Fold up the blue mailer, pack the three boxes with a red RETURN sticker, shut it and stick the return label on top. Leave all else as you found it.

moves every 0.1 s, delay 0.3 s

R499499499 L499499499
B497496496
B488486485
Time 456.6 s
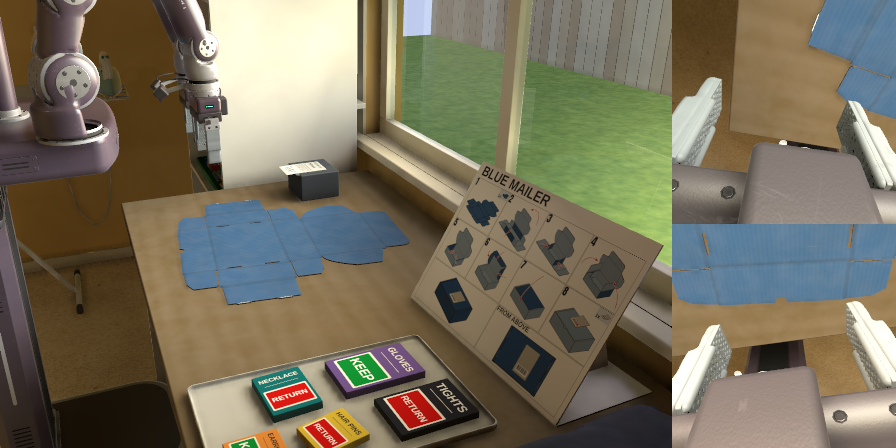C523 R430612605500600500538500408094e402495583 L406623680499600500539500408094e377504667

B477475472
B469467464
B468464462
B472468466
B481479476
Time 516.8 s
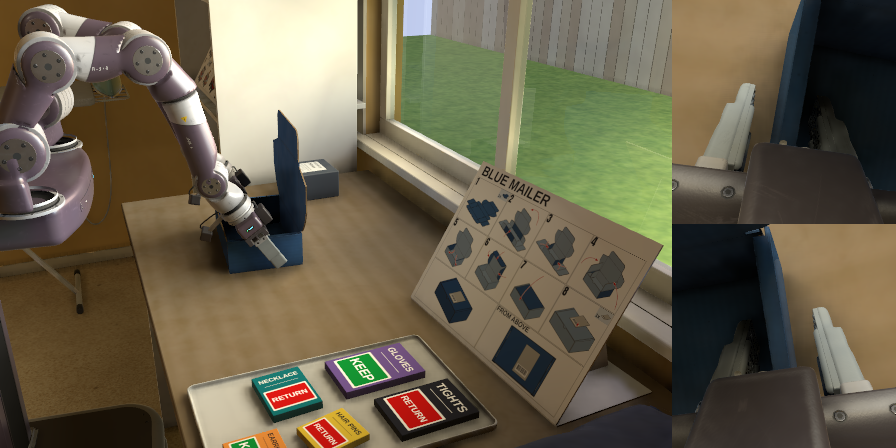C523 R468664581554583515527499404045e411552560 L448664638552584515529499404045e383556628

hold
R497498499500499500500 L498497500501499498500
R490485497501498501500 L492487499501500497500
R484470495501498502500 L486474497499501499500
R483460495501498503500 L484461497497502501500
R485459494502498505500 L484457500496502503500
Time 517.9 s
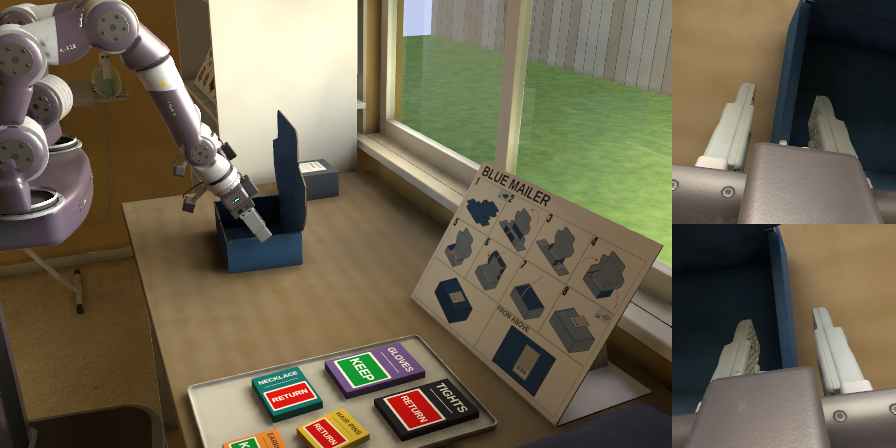C523 R459644575543588518532504405045e403531551 L438645639547588506526493404045e373536631

R478487453503502516506e494498474 L476490510496512512500e505492510
R479498446499507509500e497494478 L483494504500516507500
R480500444498509504504 L489495500502518503500
R479501442497509503500 L491494498503519501500
R478501442497509502505 L490494497504519501497
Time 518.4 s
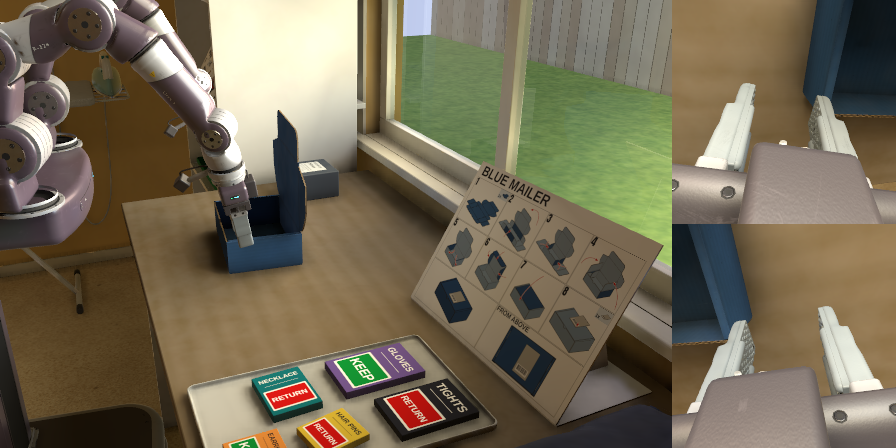C523 R451639552510598519526516405053e397533536 L425640646518598487515485402045e374529640

R479501442497509502500 L490495497504519501500
R479500442497509502504 L490495497503519501500
R479500442496509502500 L490495497503519501500
R479500443496509503505 L490495497503520501500
R479501443497509503500 L490495497503519501500
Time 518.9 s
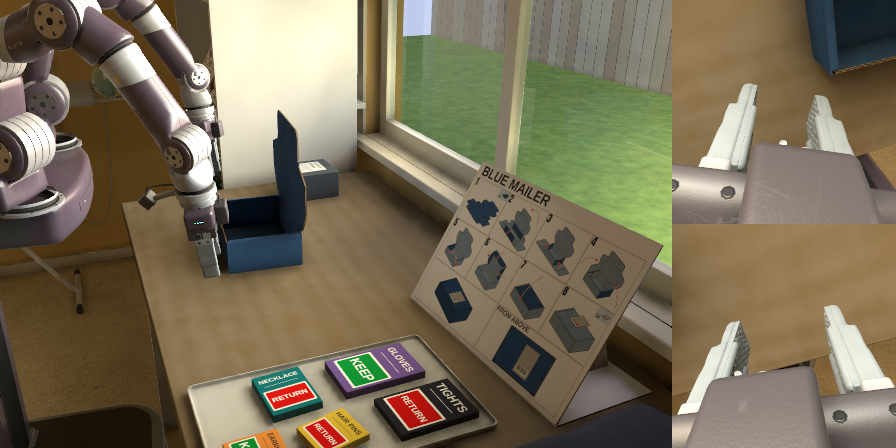C523 R441640521508599514510513401066e391531524 L420637645512599488480490402042e372527638

R478501442497509502505 L490495498504519500500
R479500442497510502500 L490495498504519500500
R478500442497510502504 L491494498503519501500
R479500442496509502500 L491494497503519501500
R479501442496509502505 L490495498503519501500
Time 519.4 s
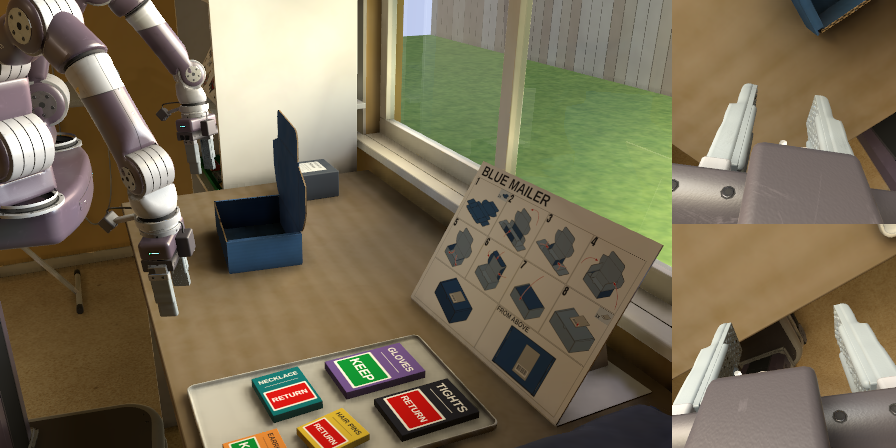C523 R430641490506599509493510401076e389533511 L415635643507599491447496415042e368524636

R479501442496509503500 L490495498503519501500
R479501442497509503504 L491495498503519501500
R479500442497509502500 L491495498503519500500
R478500442497510502505 L491495498503519500497
R478500442496510502500 L490494499503519501500
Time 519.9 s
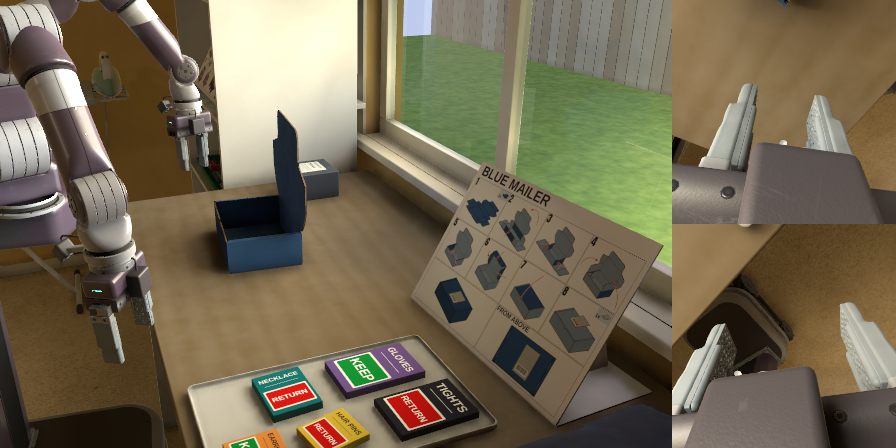C523 R420641459504600504476505403089e387538496 L410632642502600495420499440042e365522633

R481500447496508502500 L491495499503517501500
R488499469497505501500 L495497499502510500500
R495499490 L498499501501504500500
R499498499
hold
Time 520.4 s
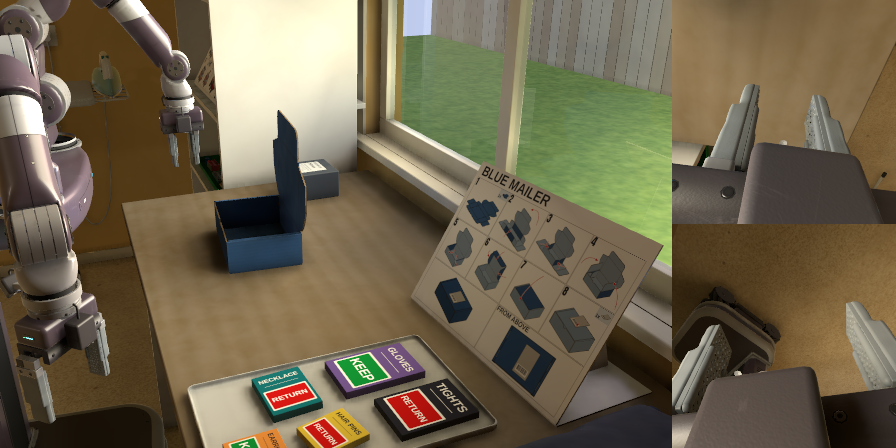C523 R410642430501600500461500408094e384546482 L406629641501600500405501469039e361520631

R500499500500500500500 L500500500
hold
hold
hold
hold
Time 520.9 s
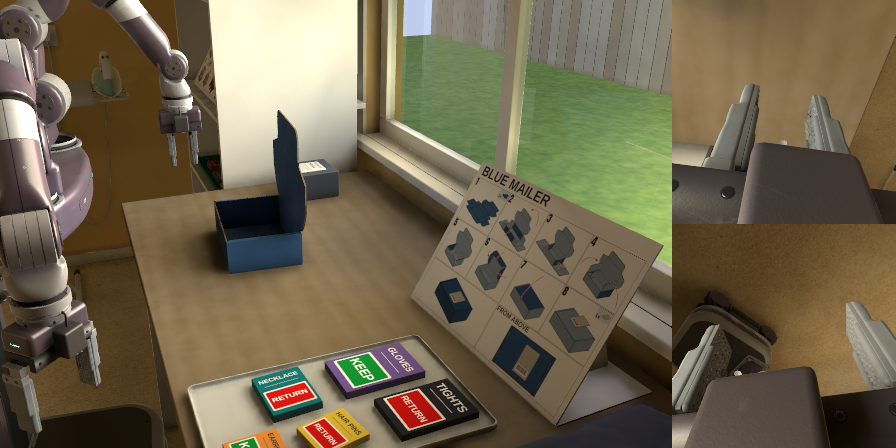C523 R409642429501600499460499408094e384546481 L406629641501600500404501471039e361520631

hold
hold
R499498501 L499499502
hold
hold
hold
